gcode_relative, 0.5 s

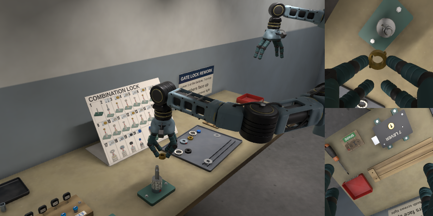R 471 -197 379, 0 0 -100, 44 90 0, 112, tips 19 -66 131, 19 66 131, -19 66 131, -19 -66 131. L 445 576 143, 0 -1 -100, 75 66 0, 20, tips 18 16 131, 19 -20 132, -19 -14 130, -19 11 129. Base. Camera -143 1153 660, 66 -64 -39, -69 -72 2

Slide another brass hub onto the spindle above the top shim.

T2 G91 G1 X-3.4 Y13.9 Z-0.4 A0.1 B-0.2 C2.9 S5.9
T2 M100 (thumb) 0.0 1.2 0.1
T2 M100 (index) 0.0 -2.2 0.1
T2 M100 (middle) 0.0 -3.0 -0.3
T2 M100 (ring) 0.0 2.0 -0.2
